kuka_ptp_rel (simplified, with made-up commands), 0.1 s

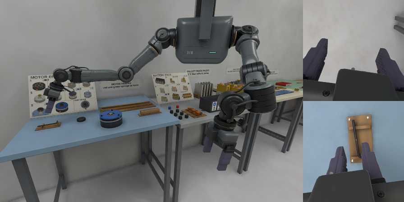R joints 25 38 51 53 -17 -71 7, 417 -843 947, 27 -33 -91, -77 -64 0, 28. L joints 52 -6 -27 38 -74 -66 26, 588 6 888, 3 -12 -99, -94 -34 1, 82. Torso joints 502. Base. Camera 1046 -141 1238, -94 -17 -31, -18 98 0

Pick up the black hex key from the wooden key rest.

R: PTP_REL {A1 0.05, A2 0.03, A3 0.01, A4 0.09, A5 -0.05, A6 -0.13, A7 0.03}
L: PTP_REL {A1 0.05, A2 -0.02, A3 0.04, A4 -0.06, A5 0.01, A6 -0.02, A7 -0.03}
SET_torso({t1 -8.7})
